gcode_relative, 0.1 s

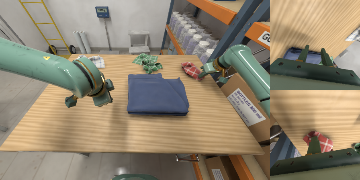R 661 -407 834, 40 7 -91, -17 98 0, 0. L 461 117 909, 47 -3 -88, 83 36 43, 41. Base. Head 0 50. Camera 196 0 1250, 64 0 -77, 0 -100 0

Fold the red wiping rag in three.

T1 G91 G1 X-1.0 Y0.5 Z-0.6 A0.0 B0.0 C0.0 S40.0
